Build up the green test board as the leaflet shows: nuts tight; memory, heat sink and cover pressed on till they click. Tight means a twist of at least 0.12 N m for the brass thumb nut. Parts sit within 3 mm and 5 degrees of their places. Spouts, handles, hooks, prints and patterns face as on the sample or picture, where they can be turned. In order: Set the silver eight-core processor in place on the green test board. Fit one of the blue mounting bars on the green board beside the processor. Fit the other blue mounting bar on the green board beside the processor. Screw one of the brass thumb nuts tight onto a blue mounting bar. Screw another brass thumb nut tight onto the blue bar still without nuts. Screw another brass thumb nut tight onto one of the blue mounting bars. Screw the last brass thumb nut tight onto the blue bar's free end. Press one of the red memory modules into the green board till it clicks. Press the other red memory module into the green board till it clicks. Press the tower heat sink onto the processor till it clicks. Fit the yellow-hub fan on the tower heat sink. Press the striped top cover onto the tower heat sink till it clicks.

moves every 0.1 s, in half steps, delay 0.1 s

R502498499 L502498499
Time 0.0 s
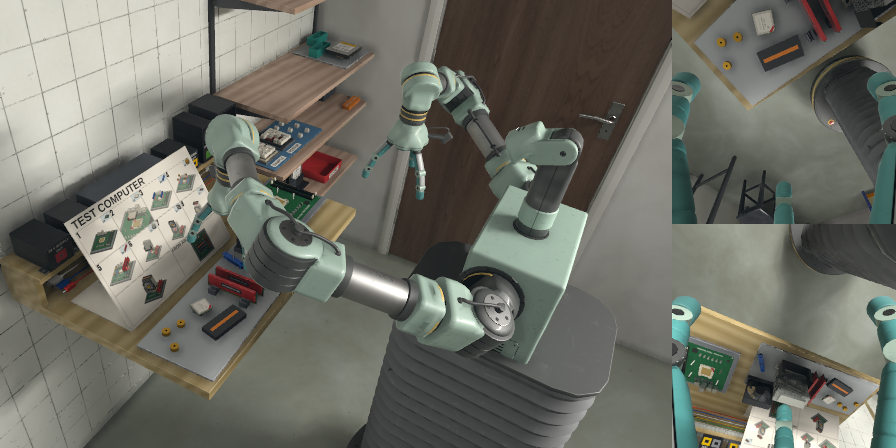C537 R561673529500600500450500413142t500418647i571541647m429541647e599638582 L469684470500600500550500587142t500582647i571459647m429459647e498636406

R502492499 L502492499
R502478499e500482500 L502478499e499484507
R504460498e500464500 L504458498e499464507
R504444498e500448500 L504442498e499448507
R504438498e500444500 L504438498e499444507
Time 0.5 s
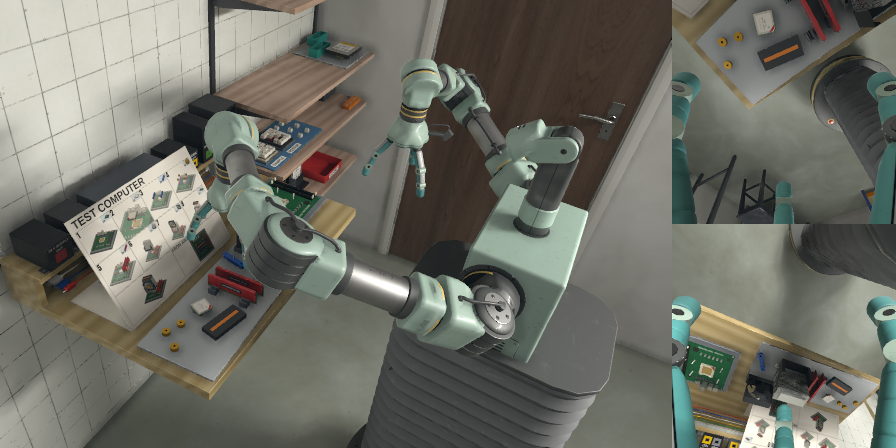C537 R561669529500600500450500413142t500418647i571541647m429541647e599633582 L469680470500600500550500587142t500582647i571459647m429459647e498631406

R504444498e498448501 L504444498e499448507
R502458499e496460502 L503458501e497460506
L503478501
hold
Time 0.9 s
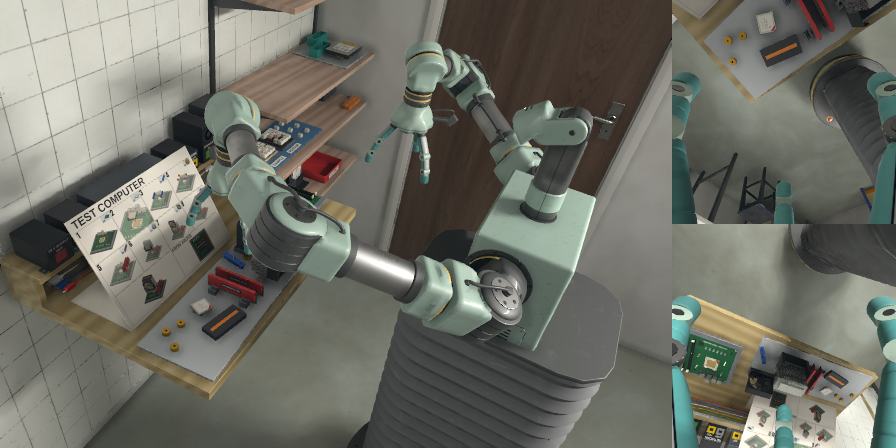C537 R561661529500600500450500413142t500418647i571541647m429541647e599627582 L469672469500600500550500587142t500582647i571459647m429459647e498624406

hold
hold
hold
hold
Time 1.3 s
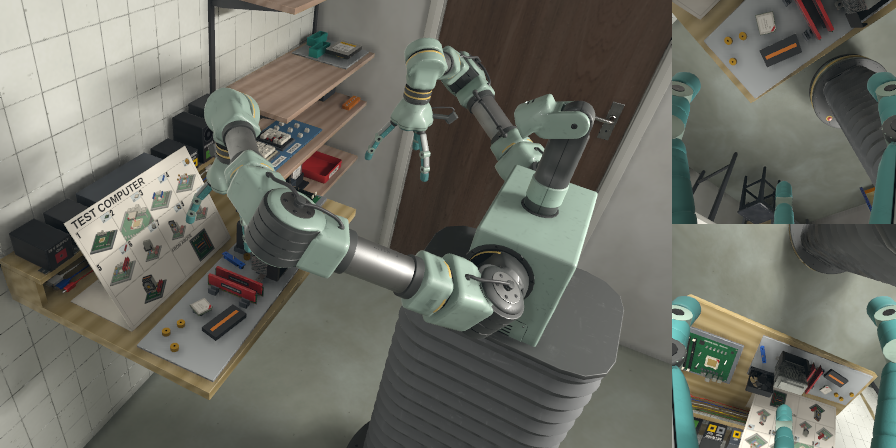C537 R561660529500600500450500413142t500418647i571541647m429541647e599626582 L469672470500600500550500587142t500582647i571459647m429459647e498623406

B504504501
B512511504
B522519507
B531526510
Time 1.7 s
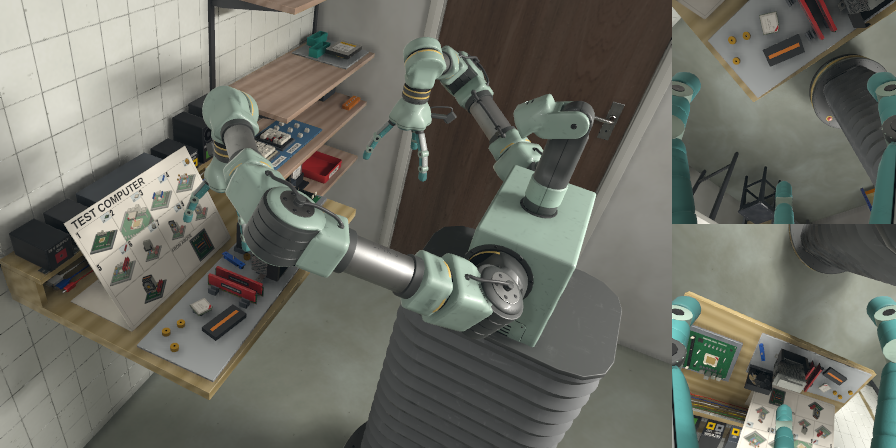C537 R558660528499600500451499413142t500418647i571541647m429541647e596626581 L467671468499600500549500587142t500582647i571459647m429459647e495623404

B538533512
B544539514
B547542515
B548542516
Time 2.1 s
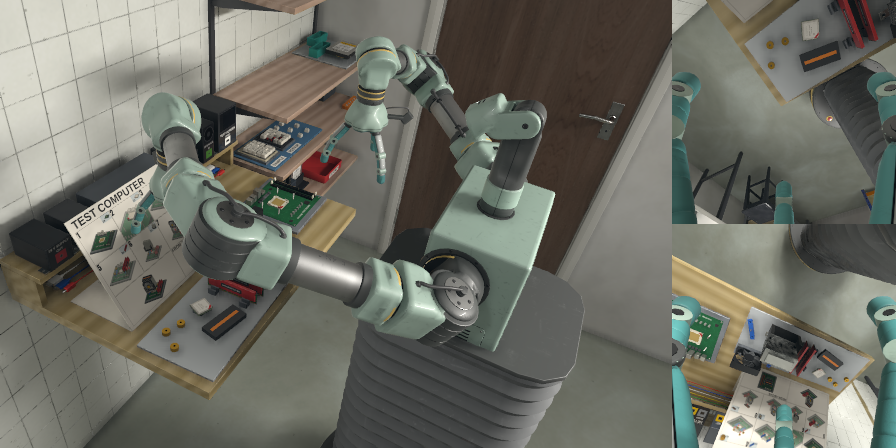C537 R530660521500600500454500411142t500418647i571541647m429541647e571626576 L442672458500600500546500589142t500582647i571459647m429459647e477624396

B547541516
B544539515
B540535513
B534530511
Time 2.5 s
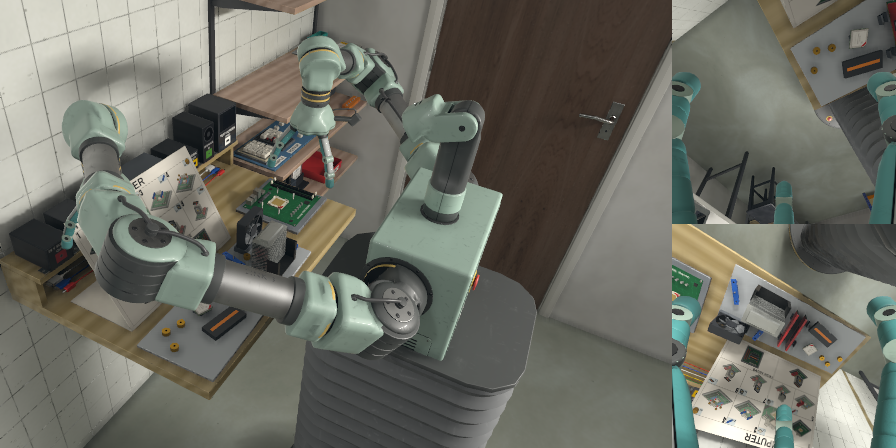C537 R499660510500600500459500409142t500418647i571541647m429541647e533626567 L413672442500600500541500591142t500582647i571459647m429459647e449623381

B526523508
B517515505
hold
L512492504
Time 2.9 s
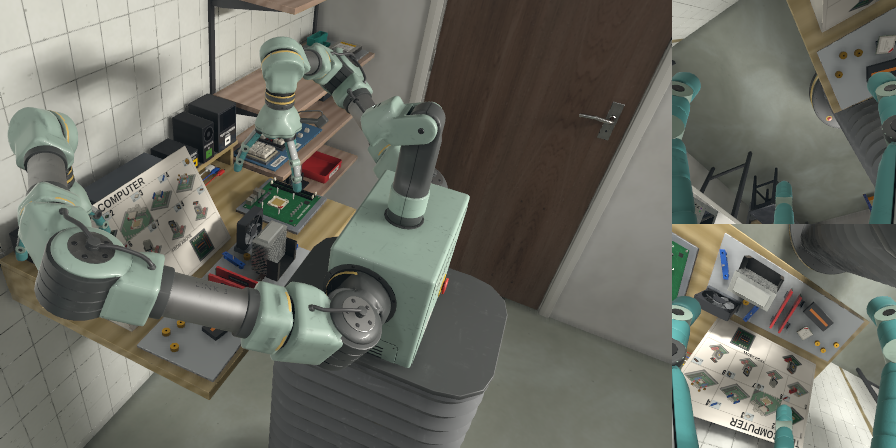C537 R487660505501600500460500408142t500418647i571541647m429541647e521626563 L403672436501600500539499592142t500582647i571459647m429459647e439623376

hold
hold
hold
hold
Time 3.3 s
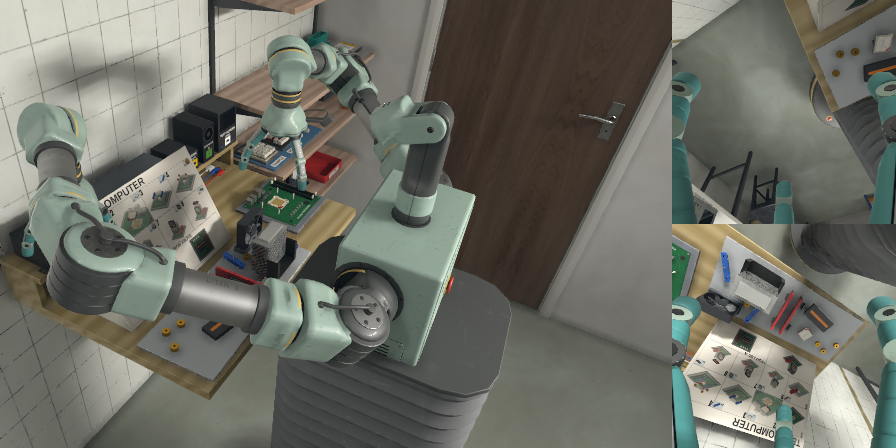C537 R490660507500600500460500408142t500418647i571541647m429541647e521626563 L405671437500600500540500592142t500582647i571459647m429459647e440623376

hold
hold
hold
hold
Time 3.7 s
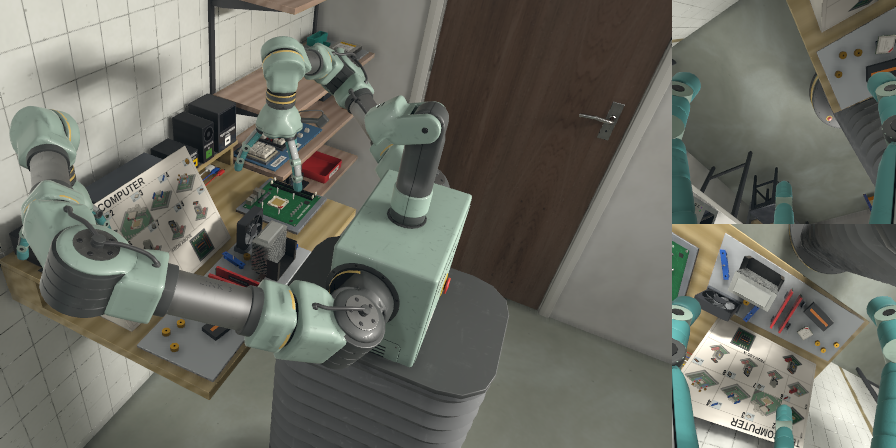C537 R488660506500600500460500408142t500418647i571541647m429541647e521626563 L404672437500600500540500592142t500582647i571459647m429459647e440623376

hold
hold
hold
hold
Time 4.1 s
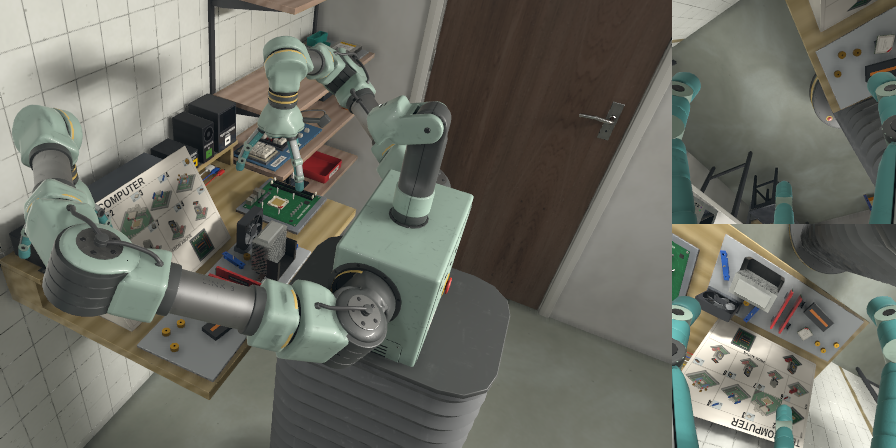C537 R488660506500600500460500408142t500418647i571541647m429541647e521626563 L404672437500600500540500592142t500582647i571459647m429459647e440623376

hold
hold
hold
hold
hold
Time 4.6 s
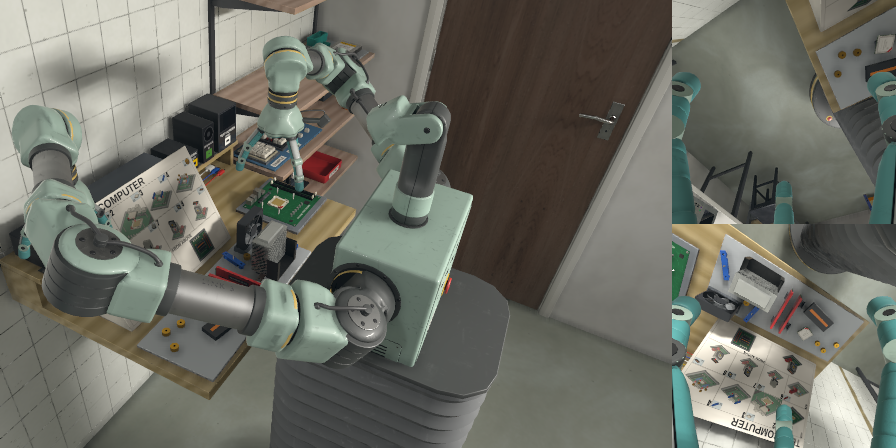C537 R488660506500600500460500408142t500418647i571541647m429541647e521626563 L404672437500600500540500592142t500582647i571459647m429459647e440623376

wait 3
R504490499t500507500i494496500m506496500 L512498482500498500500
R504482499t500512500i490494500m510494500 L522500462500496500500
R499484496500496500500t500511500i490494500m510494500 L535504431500492500500
R492494490500492500500t500509499i491495499m509495499 L546508407500488500500
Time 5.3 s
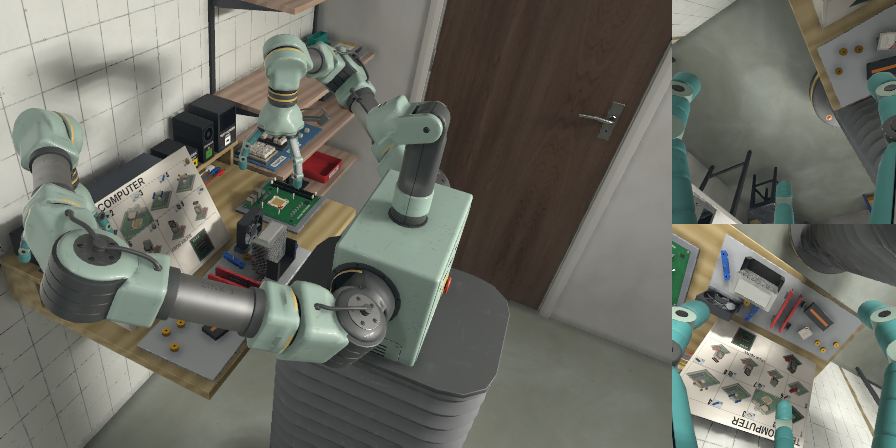C537 R488659506500600500461500408126t500429647i561535647m439535647e521624563 L406672432500600500538500593142t500582647i571459647m429459647e441624371

R483518485500488500500t500506500i491495500m509495500 L554510391500486500500
R476538481500482500500t500505500i490495500m510495500 L558512383500484500500
R469554480500478500500t500506500i490494500m510494500 L560512383500484500500
R466562479500476500500t500507500i490494500m510494500 L562512382499484498500
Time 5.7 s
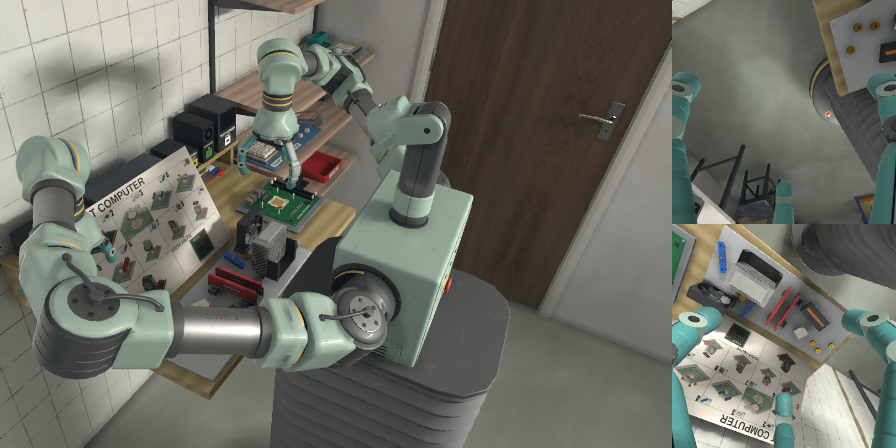C537 R485663504501600500469500405103t500437647i550529647m450529647e517627561 L415674414499600500530500595142t500582647i571459647m429459647e447627351

R465566477501476502500t500508500i490494500m510494500 L562510382499484498500
R465568477501476502500t500508500i490494498m510494498 L562510382500484500500
R467568476501476502500t500508500i490494494m510494494 L562510382500484500500
R468568478500476500500t500508500i490494490m510494490 L562512382500484500500
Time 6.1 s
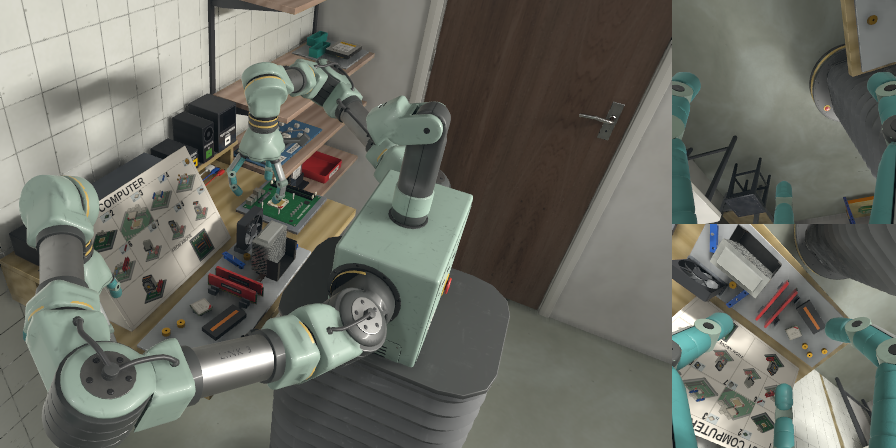C537 R478675500500600500482500402077t500447647i537521645m463521645e511634559 L424676394499600501521500598142t500582647i571459647m429459647e457632333

R468568478500476500500t500508500i490494488m510494488 L560512385499484498500
R469568480500476500500t500512494i496498494m504498494 L557510392499486498500
R469568480498476501500t500512491i497498495m503498495 L549508410499488498500
R469570482498478501500t500512488 L537506434
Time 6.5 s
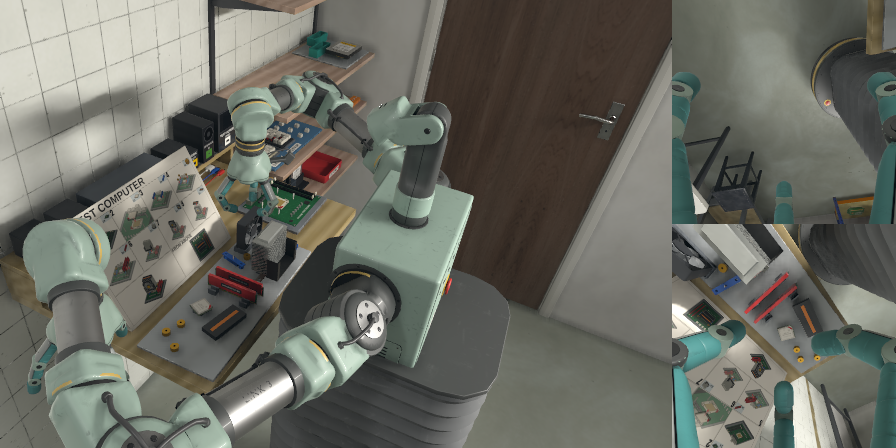C537 R473686496501600500496500400055t500461642i529516634m471516634e506640557 L433679376500600501513499599142t500582647i571459647m429459647e469641319

R469570482498478501500t500510494i496498498m504498498 L524502461497494499500
R469570482501478502500t500511499i488493494m512493494
R469570482501478502500t500498501i500501500m500501500
R471570481501478502500t500499497i502501501m498501501 L504498500
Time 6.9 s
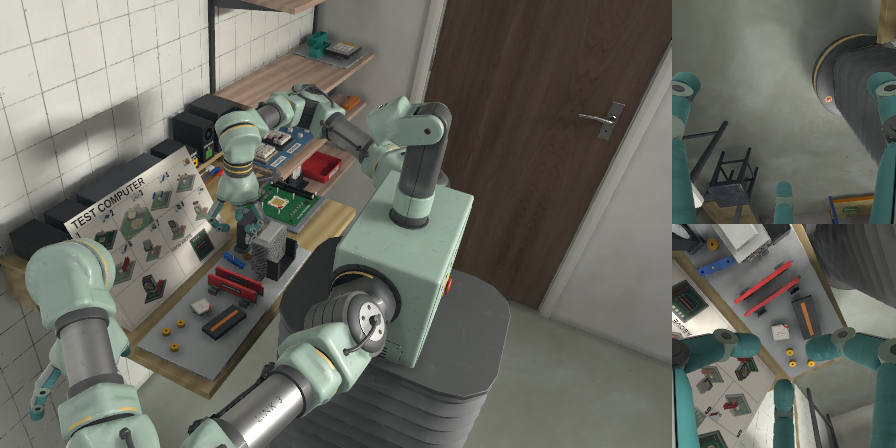C537 R468696493500600500507500400036t500472636i522512630m478512630e502646555 L436679371500600500510500599142t500582647i571459647m429459647e473644316

R471570481500478500500t500497497i506504503m494504503
R473570480500478500500
R474570482500480500500t500500499
R474570482499480503500t500500499
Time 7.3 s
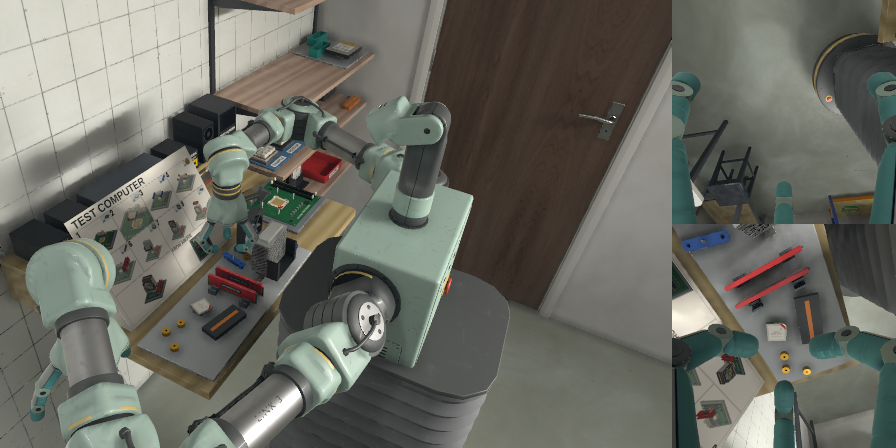C537 R462710490501600500521500402047t500469633i527516633m473516633e497654550 L436679371500600500510500599142t500582647i571459647m429459647e473644316

R475572484499480503500
R472572483499480503500
R474572482500480500500
R472572483500480500500
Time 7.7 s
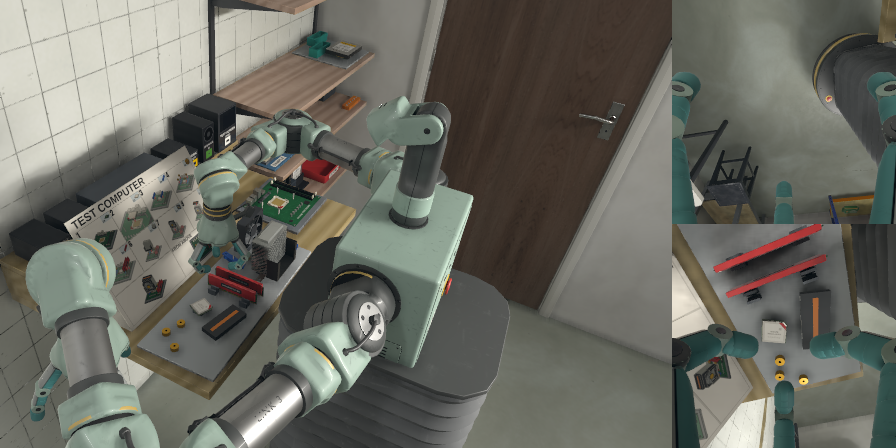C537 R457722487500600500532500405047t500469633i527516633m473516633e494661547 L436679371500600500510500599142t500582647i571459647m429459647e473644316

R474570482500480500500
R476568483500482500500
R480562486501484502500
R486554491501488502500
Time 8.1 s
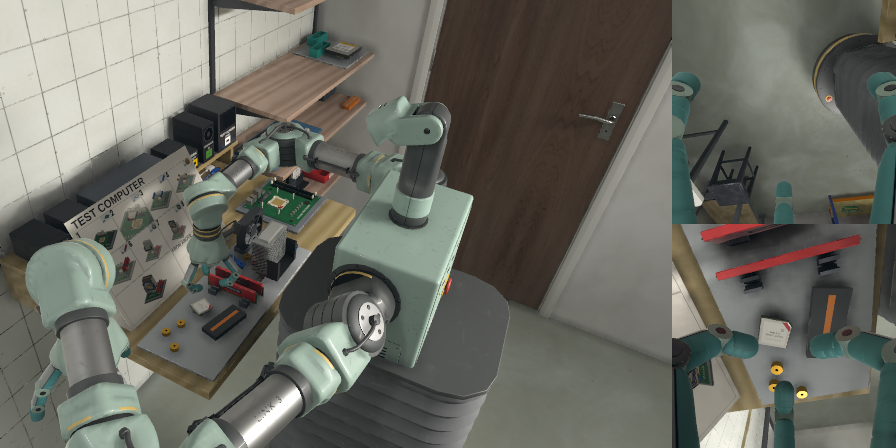C537 R453732484501600500540500409047t500469633i527516633m473516633e492666543 L436679371500600500510500599142t500582647i571459647m429459647e473644316

R492542495
R497530497
R500516500
hold
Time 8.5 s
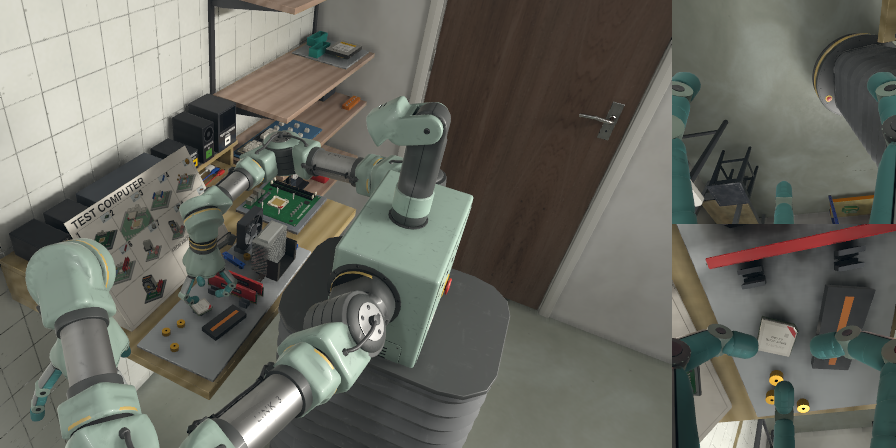C537 R451739483500600501544500410047t500469633i527516633m473516633e491671540 L436679371500600500510500599142t500582647i571459647m429459647e473644316

hold
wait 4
R505496502 L504494500
hold
hold
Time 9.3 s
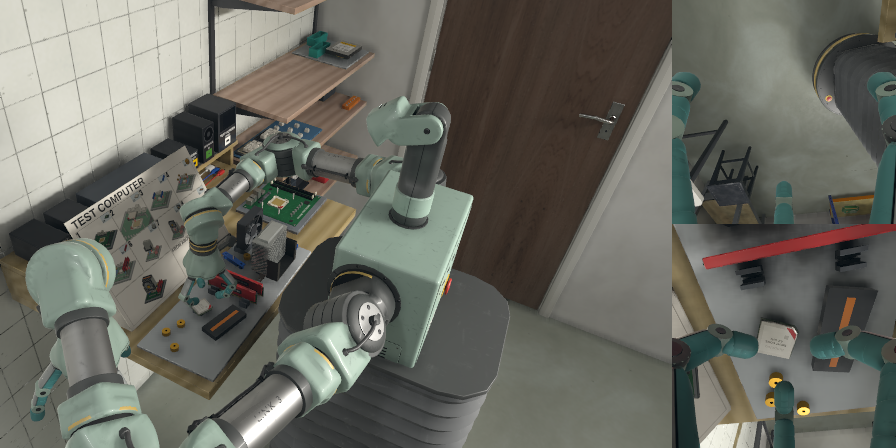C537 R452740483500600501544500410047t500469633i527516633m473516633e491672540 L436679371500600500510500599142t500582647i571459647m429459647e473644316

L504494500
R503496501
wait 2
R494514500t500497502i503502503m497502503
R487530501498498501500
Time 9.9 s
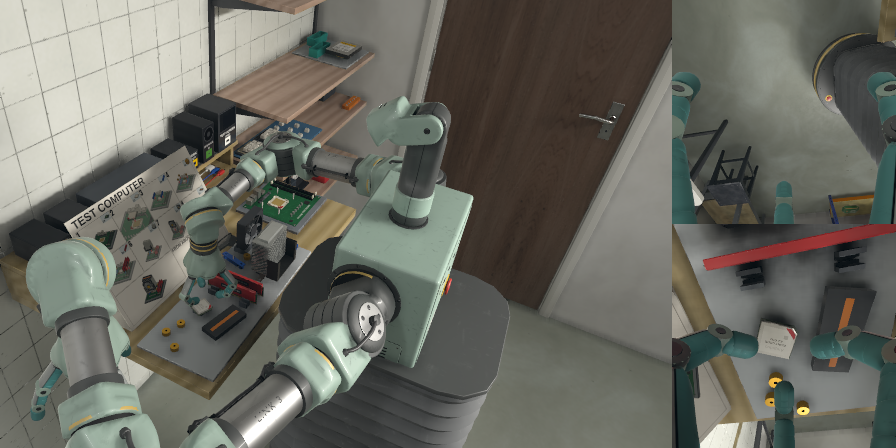C537 R452740483500600501544500410047t500469633i527516633m473516633e491672541 L436679371500600500510500599142t500582647i571459647m429459647e473644316

R487542501
R492542501t500499501
R498538501
R503532501
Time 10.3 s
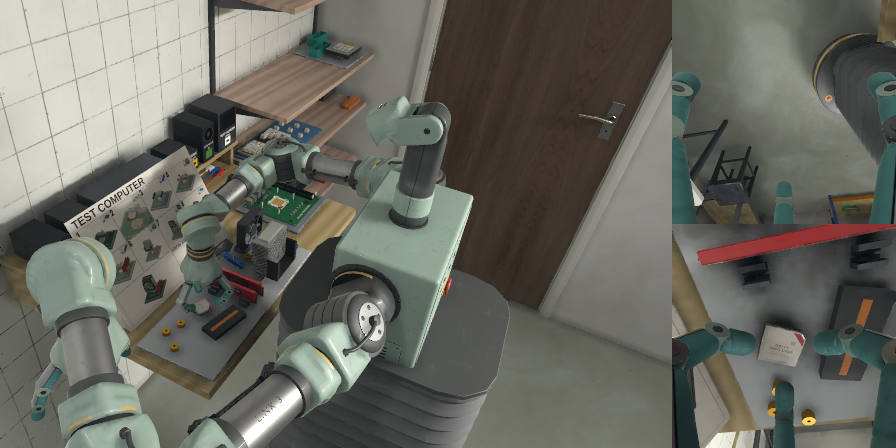C537 R449746483500600500545500411053t500466635i530518636m470518636e491677539 L436679371500600500510500599142t500582647i571459647m429459647e473644316

R503520501
Rt500499501
hold
hold
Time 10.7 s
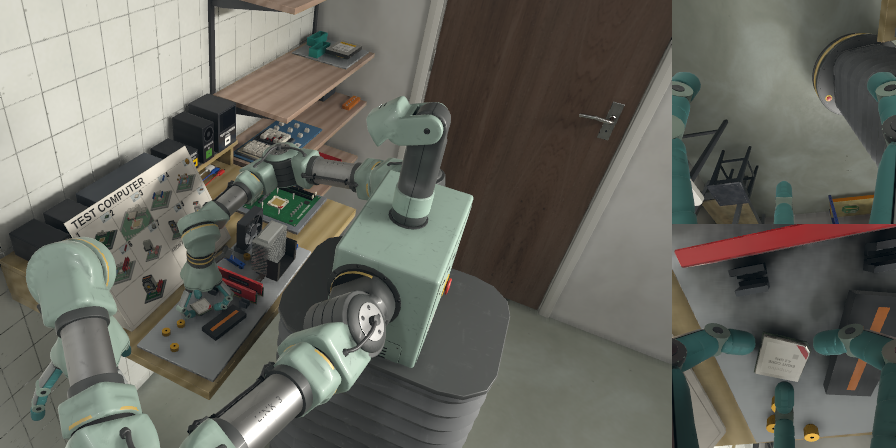C537 R449750483500600500545500411053t500466635i530518636m470518636e492678539 L436679371500600500510500599142t500582647i571459647m429459647e473644316

hold
Rt500506497i496497497m504497497
hold
hold
Rt500501499i497498499m503498499
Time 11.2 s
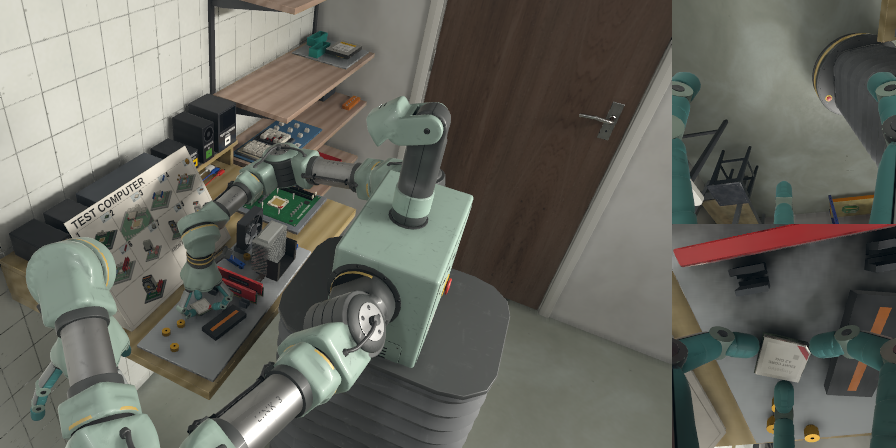C537 R449750483500600500545500411044t500470633i526515633m474515633e492678539 L436679371500600500510500599142t500582647i571459647m429459647e473644316

Ri495497499m505497499
Rt500501500i498499500m505497500
Rt500499500i500501500m500501500
Ri496499498m503499498
Rt500502499i494497497m505498497
Rt500502499
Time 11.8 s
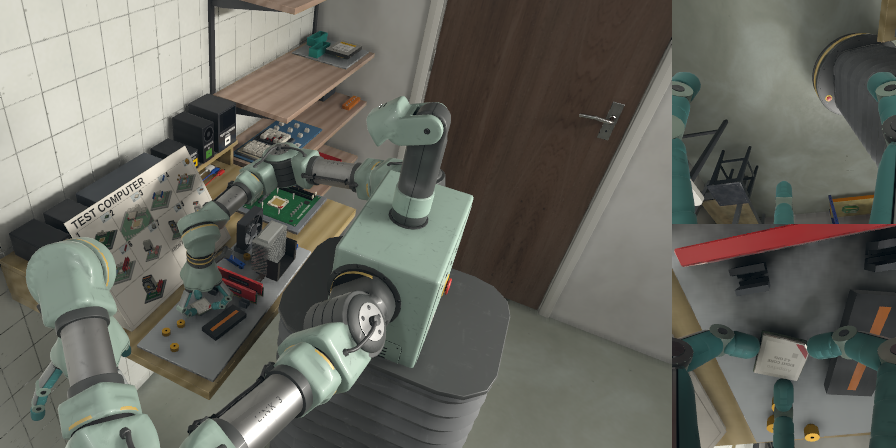C537 R449750483500600500545500411043t500469633i525514632m475514633e492678539 L436679371500600500510500599142t500582647i571459647m429459647e473644316

hold
hold
R504480505500502500500
R507462512500504500500
R515438539500512500500
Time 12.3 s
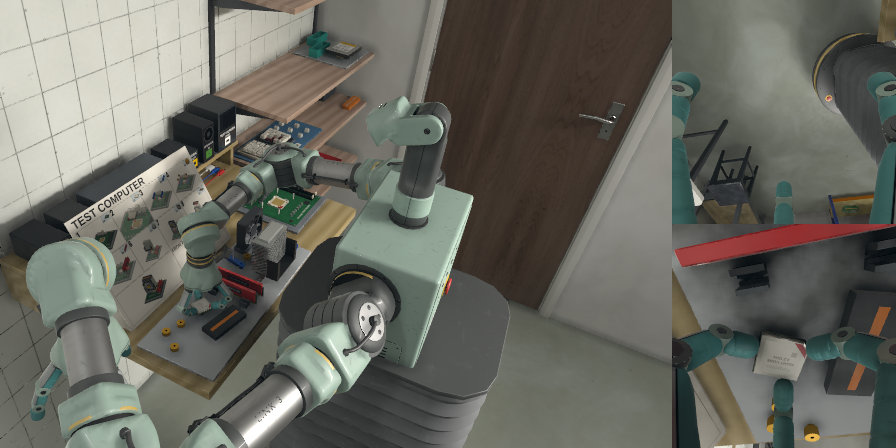C537 R449749484500600500544500410042t500469633i524514632m476514632e492677539 L436679371500600500510500599142t500582647i571459647m429459647e473644316

R526424567500520500500
R532414595500526500500
R536410604500530500500
R537408608500530500500
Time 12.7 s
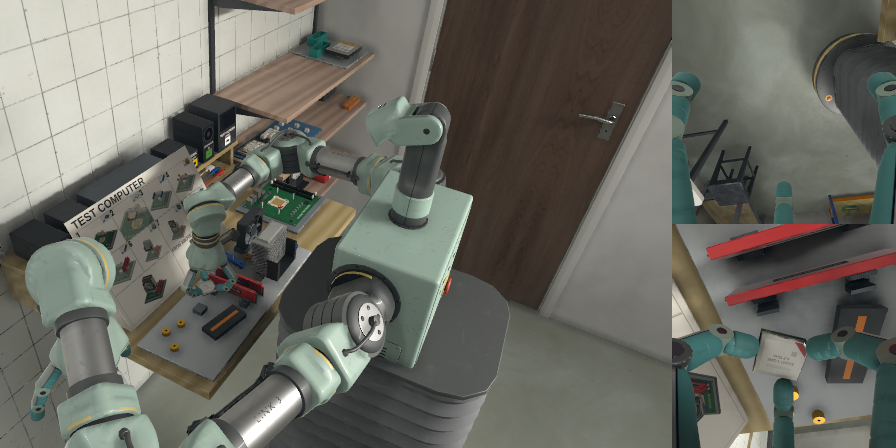C537 R452739492500600500536500407042t500469633i525514632m476513632e496671547 L436679371500600500510500599142t500582647i571459647m429459647e473644316

R538410610500532500500 L503498501
R540420615500532500500
R543436623500534500500
R545458628500536500500
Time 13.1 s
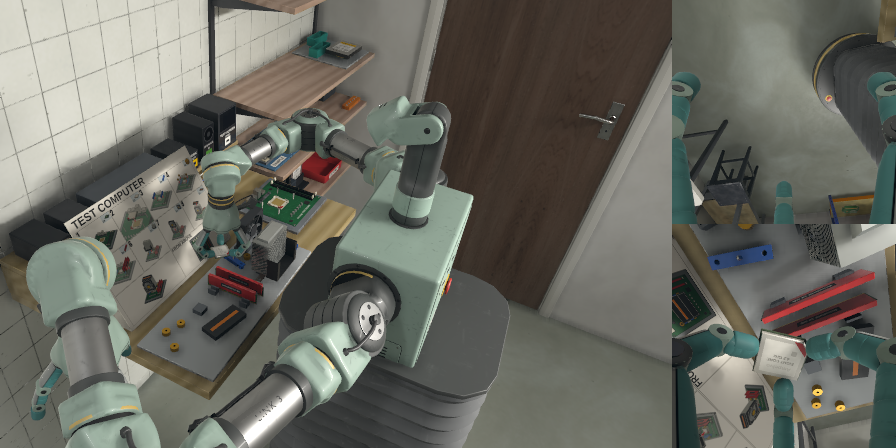C537 R459723513500600500517500401042t500469633i525514632m476513632e511661563 L436679371500600500510500599142t500582647i571459647m429459647e473644316

R547478634500538500500
R548496636501540497500
R549504638501540497500
R549510638502540499500
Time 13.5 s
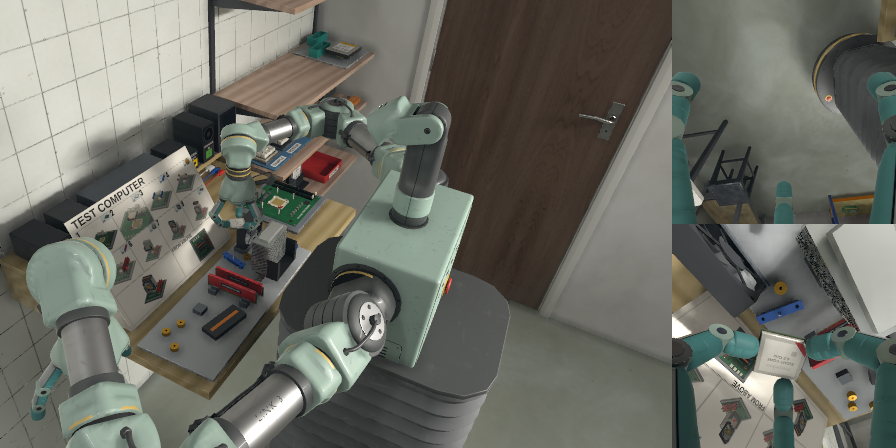C537 R466720534500600500495500400042t500469633i525514632m476513632e527659573 L436679371500600500510500599142t500582647i571459647m429459647e473644316

R549512638500540500500
R549514638500540500500
R547516638500540500500
R546526637502538499500
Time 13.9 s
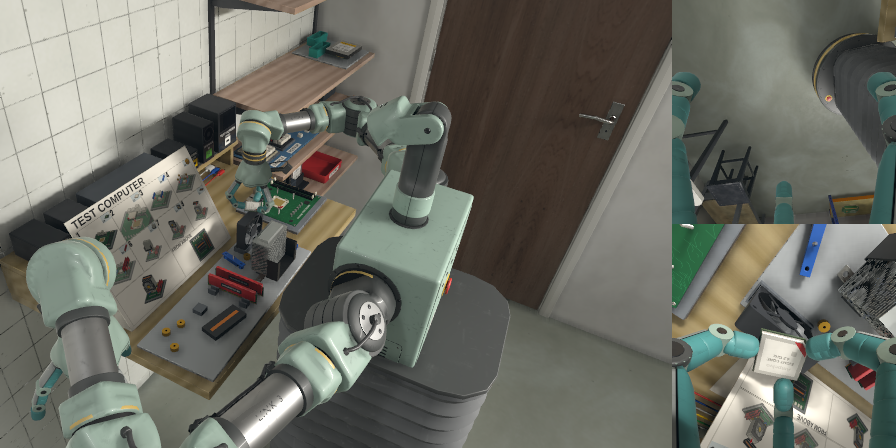C537 R473722557500600499473500404042t500469633i525514632m476513632e542660578 L436679371500600500510500599142t500582647i571459647m429459647e473644316

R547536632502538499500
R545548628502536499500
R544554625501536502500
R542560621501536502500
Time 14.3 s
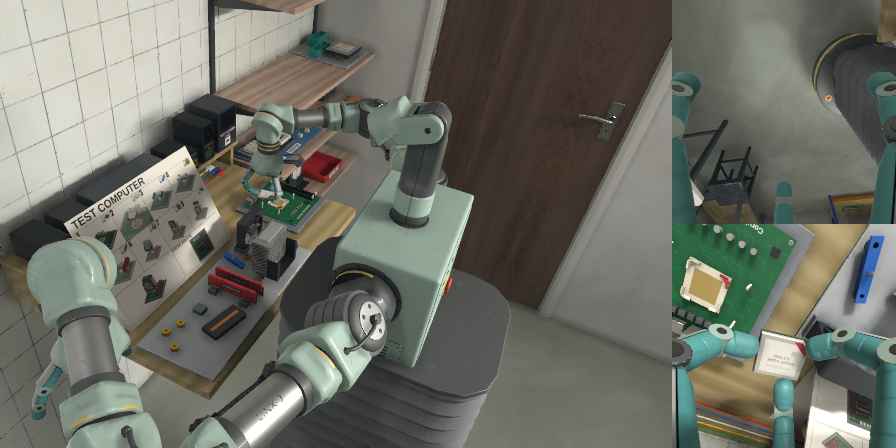C537 R479728576501600500455500410042t500469633i525514632m476513632e549662580 L436679371500600500510500599142t500582647i571459647m429459647e473644316

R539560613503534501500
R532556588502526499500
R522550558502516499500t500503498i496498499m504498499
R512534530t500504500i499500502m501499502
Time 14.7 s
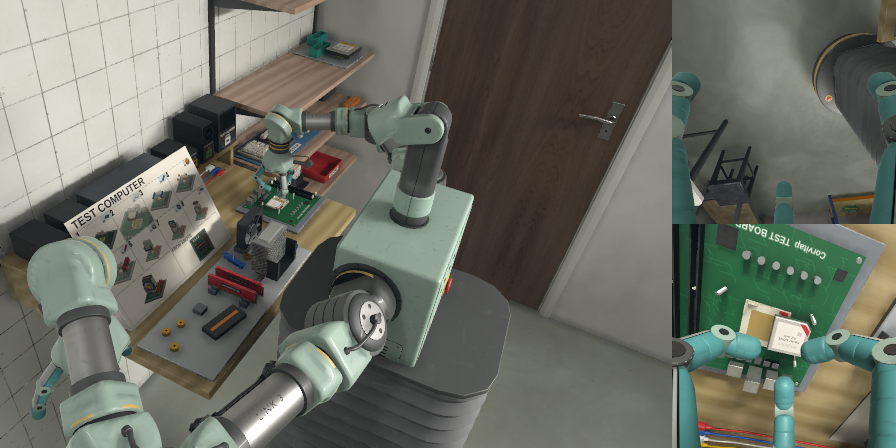C537 R486739596500600500438500421034t500471632i520511630m480512631e554668580 L436679371500600500510500599142t500582647i571459647m429459647e473644316

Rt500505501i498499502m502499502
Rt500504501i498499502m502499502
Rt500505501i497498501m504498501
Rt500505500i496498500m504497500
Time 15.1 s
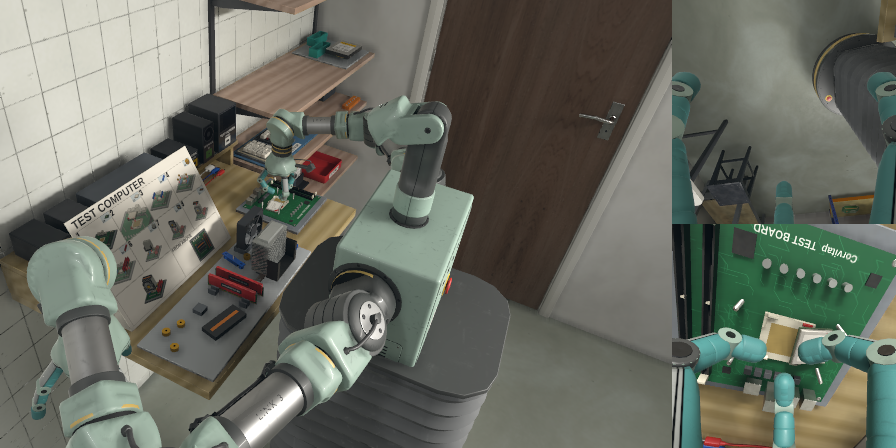C537 R487742598500600500437500422027t500477633i518510632m482510633e554669580 L436679371500600500510500599142t500582647i571459647m429459647e473644316

Rt500505500i496498500m505497500
R502496499t500497500i504502500m495503500
R502484499t500488500i512507500m487507500
R502468499i512507500
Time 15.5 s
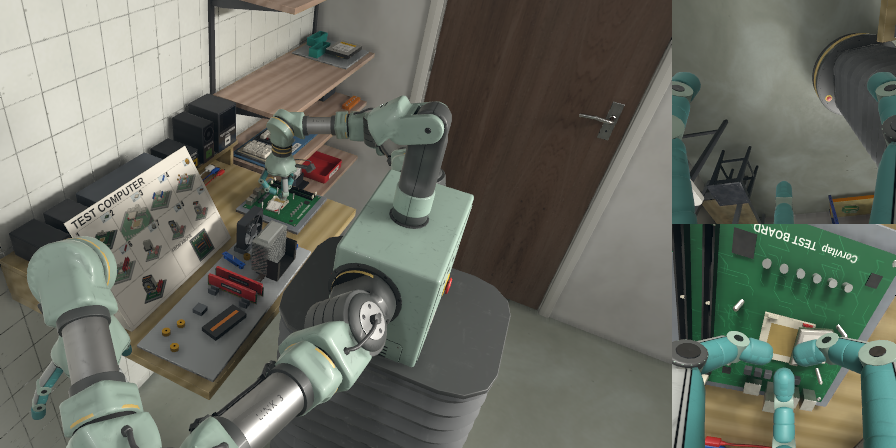C537 R487742598501600500437500422024t500479633i517510633m483510633e554669580 L436679371500600500510500599142t500582647i571459647m429459647e473644316

R502446499m492505500
R502430499
R501430497
R501440497
